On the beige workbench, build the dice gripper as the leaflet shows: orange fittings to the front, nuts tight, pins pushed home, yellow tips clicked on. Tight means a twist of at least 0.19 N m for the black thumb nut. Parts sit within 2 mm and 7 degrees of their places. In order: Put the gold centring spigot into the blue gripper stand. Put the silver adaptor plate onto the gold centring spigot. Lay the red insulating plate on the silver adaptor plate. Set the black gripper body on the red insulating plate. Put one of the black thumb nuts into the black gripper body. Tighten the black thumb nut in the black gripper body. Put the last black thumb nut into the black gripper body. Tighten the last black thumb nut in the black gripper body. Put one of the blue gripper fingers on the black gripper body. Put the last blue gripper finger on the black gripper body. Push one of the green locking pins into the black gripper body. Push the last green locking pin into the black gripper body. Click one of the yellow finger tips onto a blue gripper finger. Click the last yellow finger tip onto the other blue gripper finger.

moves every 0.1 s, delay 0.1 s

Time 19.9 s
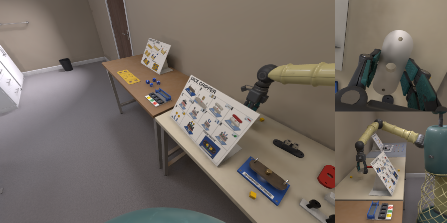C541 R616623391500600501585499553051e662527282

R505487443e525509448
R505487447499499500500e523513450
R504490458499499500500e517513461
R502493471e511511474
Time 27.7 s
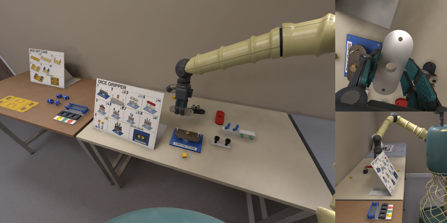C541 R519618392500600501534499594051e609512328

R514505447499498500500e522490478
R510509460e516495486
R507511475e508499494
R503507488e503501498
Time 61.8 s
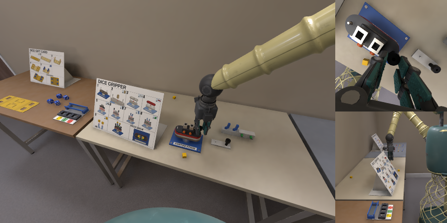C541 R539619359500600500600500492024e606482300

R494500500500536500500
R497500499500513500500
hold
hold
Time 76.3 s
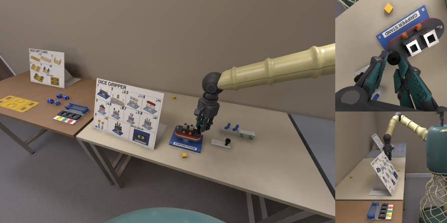C541 R543620365500600500467500595024e635511307

R498499492500553500500e484476493
R497499492500553500500e481475493
R495498493499554500500e477473494
R494498494499553500500e473473495
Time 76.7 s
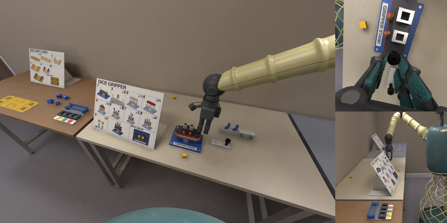C541 R543620362500600501546499589024e628500304

R493499495500553499500e470472495
R492499497500554499500e466472495
R491499498500555500500e460471495
R491499500500557500500e455470495
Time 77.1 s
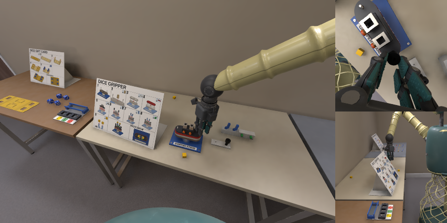C541 R540620360501600500596499527024e615488302

R491499501500557499500e451471495
R494499502500541499500e464480496
R497499501501517499500e484491497
R499498500501503500500
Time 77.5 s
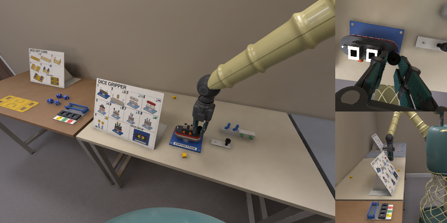C541 R537620360501600500588499453024e597477300

hold
hold
hold
hold
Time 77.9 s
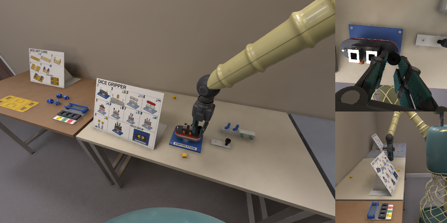C541 R537620360501600500587500450024e596477299

R499497500
hold
hold
R499497500500500500510
R499497500500500500506
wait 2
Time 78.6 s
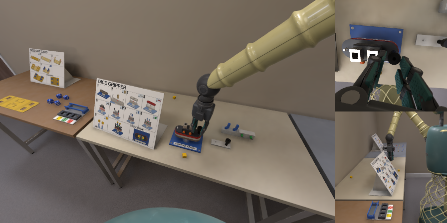C541 R537619360500600500587500450030e597477299

R501500499500492500500
R504500498500470500500
R508500497500451500500e541523504
R509501499500444500500e548530505
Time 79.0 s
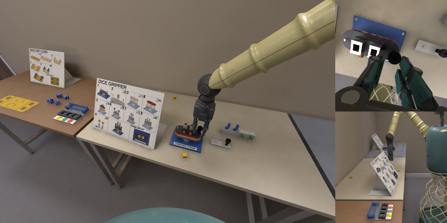C541 R538619359501600500598499478030e602479300

R509500501500444500500e544531505
R507500502499445500500e538530505
R506500504499447500500e533529506
R505501505500447500500e529528506
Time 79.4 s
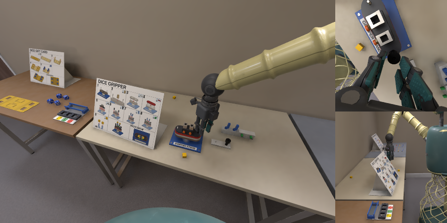C541 R542619360501600500581499558030e620492302

R505500507500447501500e525526505
R503500507500447501500e521525505
R501500507500447500500e517524507
R499501507500447500500e513523509
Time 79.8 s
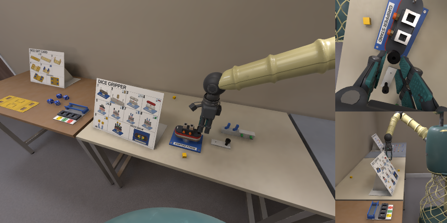C541 R543619363500600500514500599030e631504304

R497500508500447500500e511522509
R496500508500446500500e509520508
R495500506500446500500e506519509
R494500505500447500500e505517509
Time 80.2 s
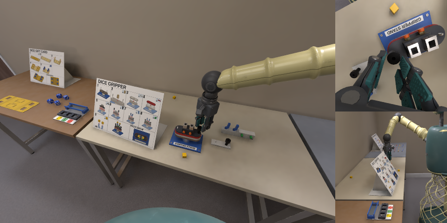C541 R542619366501600500438501578030e636513308

R493500504500447501500e503516509
R492500503500449501500e503515508
R495500501500467500500e502510505
R498500500500488500500
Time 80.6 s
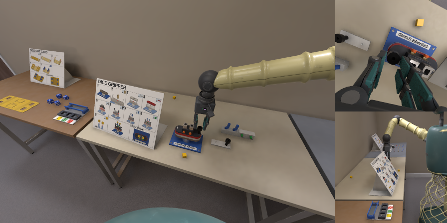C541 R539619368501600500401501514030e638521312

hold
hold
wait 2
R500501500
hold
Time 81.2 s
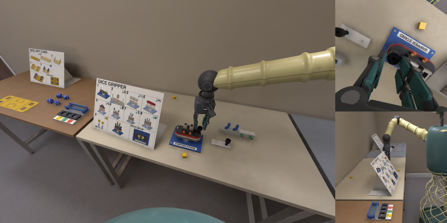C541 R539619368501600500401501510030e638522312

hold
R499500500
hold
R500500500500502500490
R503500499500520500500
R505500498500541500500e498488494
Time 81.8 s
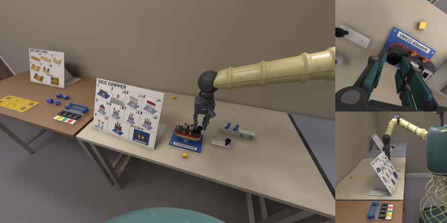C541 R539620368501600500401501511029e638522312

R506500497500551499500e497486493
R505500495500553499500e496484492
R504499494500554499500e494482491
R503499493500554499500e492480492
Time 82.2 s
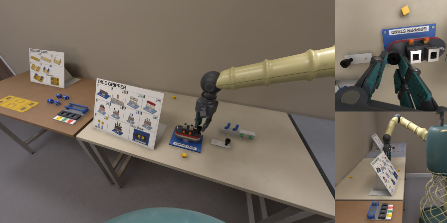C541 R542620366500600500439500579024e636514308

R501499493500553499500e489478492
R500499492500553500500e487477492
R498499492500553500500e485477493
R497499493499553500500e481476495
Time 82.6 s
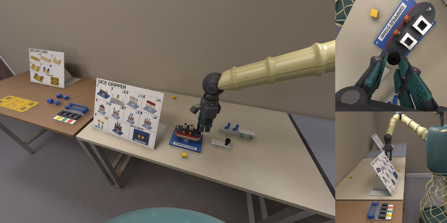C541 R543620363501600501505499600024e633507305

R496499494499553500500e478475495
R494499494500554500500e475474495
R493499495500554500500e471473496
R492499497500554500500e467472496
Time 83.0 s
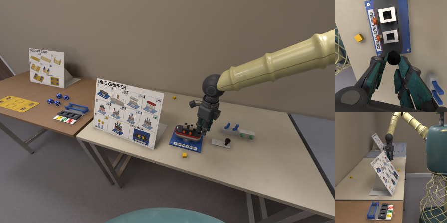C541 R542620360501600500576499565024e624496303

R491499498500555499500e462471496
R491499500500556499500e457471495
R491499502500557500500e453471495
R494499502500543500500e463479496
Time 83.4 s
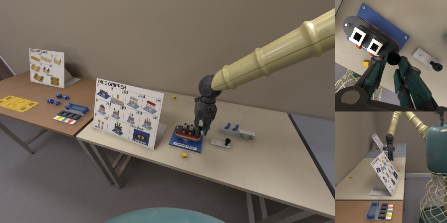C541 R538620359501600500599499487024e607483301

R497499501501519499500e482490497
R499499501501504500500
R500499500500500500500
R500499500500500500510
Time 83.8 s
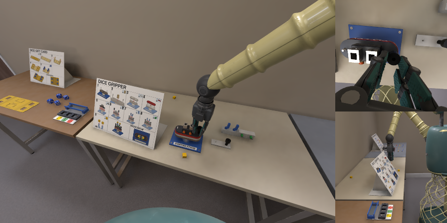C541 R537620360501600500587499450024e598478300

R500499500500500500505
hold
R502500499500484500500
R505500498500460500500
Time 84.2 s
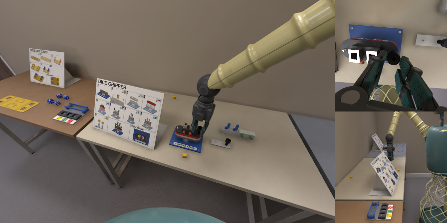C541 R537620360500600500587500450029e599478300

R508500498500446500500e545527505
R509500500500444500500e547531505
R508501502500445501500e541531505
R507501503500446500500e535529504
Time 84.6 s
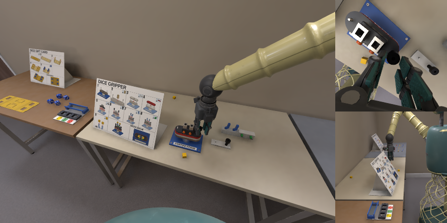C541 R540620359501600500598499519029e615488302

R506500504500446500500e530528505
R505500505500446500500e525527505
R504500507500447500500e521526506
R502500507500447500500e518525506
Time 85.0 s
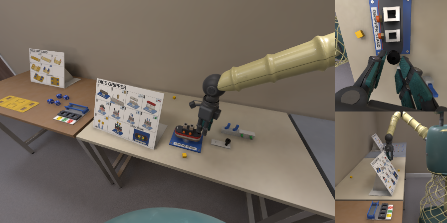C541 R543620361501600500553499585029e628501304

R500500507500447500500e515523507
R499500507500447500500e512522508
R497500508500447500500e509521509
R495500507500447500500e507520509
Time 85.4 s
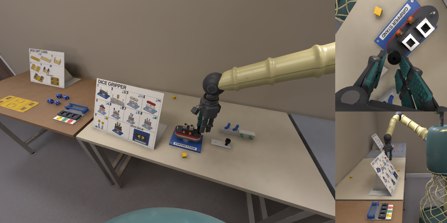C541 R543620364501600500476500597029e636511307

R494500506499447500500e505518509
R493500505499446500500e504516509
R493501504500446501500e503516509
R493500502500455501500e503513507
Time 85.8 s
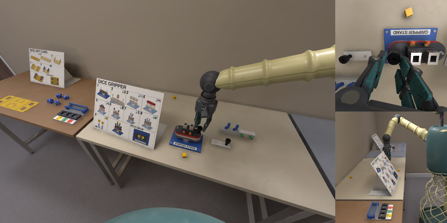C541 R541620367501600500413501549029e638519311

R496500500500476500500
hold
hold
hold
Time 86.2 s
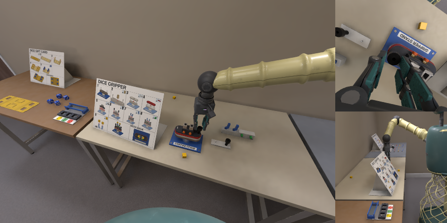C541 R539620368501600500400501510029e638522313

R503499500500523500491
R506499498501545500500e499488492
R506499496501553500500e499487491
R505500494500553500500e496485492
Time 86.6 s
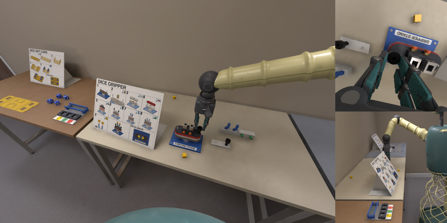C541 R541620367501600500409501542024e638520311

R504500493499553500500e494482492
R502500493500552500496e492481492
R501500492500551499500e490480493
R499500492499552499500e487479494
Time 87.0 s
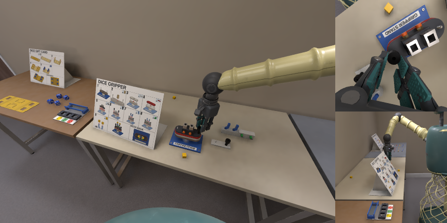C541 R543620365500600501467499594024e636512307

R498500493499553500500e485478494
R496500493500553500500e482476494
R495500494500553500500e478474495
R494500495500554500500e475473496
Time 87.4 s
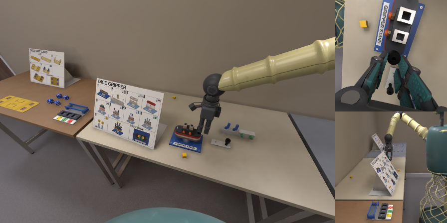C541 R543620362501600501544499590024e630502304

R493499496500554500500e472473496
R492499497500554500500e467472496
R491499499500555500500e463471496
R491499501500556499500e457471496
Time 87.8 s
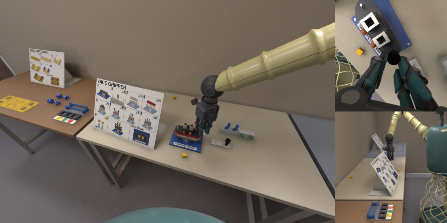C541 R540620359500600500596499529024e618491302

R491499502500557499500e453471495
R494499503501543500500e463478496
R497499502501520500500e482489498
hold
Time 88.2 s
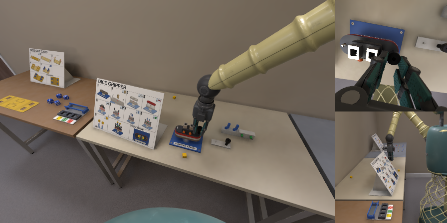C541 R537620360501600500589499454024e601479301

hold
R500500500500500500500
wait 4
R499500500500500500510
R499500500500500500506
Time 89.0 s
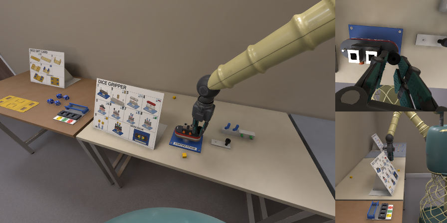C541 R537620360500600500586500449024e599479301

hold
hold
R502499499500488500500
R506499498500464500500e530516502
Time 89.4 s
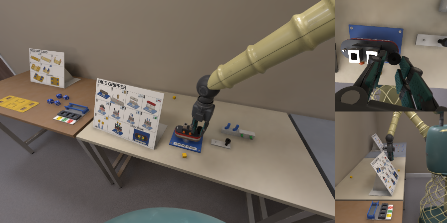C541 R537620360500600500586500449030e599479301

R508500499500448500500e544526504
R509501500500444500500e546531505
R508500501500444500500
R507500502500446500500
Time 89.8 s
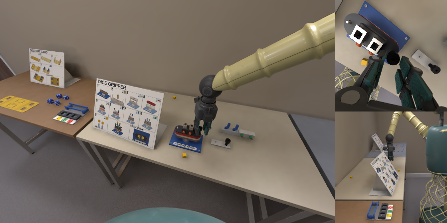C541 R540620359501600500599499514030e615489302

R506500504500447500500e531529504
R505500505500447500500e528530505
R505501507499447500500e523527506
R503500507499447500500e518524507
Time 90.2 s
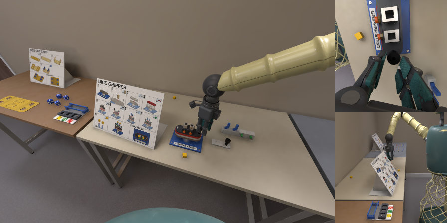C541 R543620361501600501557499582030e629501304

R500500507500446500500e515523507
R499500508500446501500e512521507
R498500508500447501500e510520507
R496500507500447500500e507519509
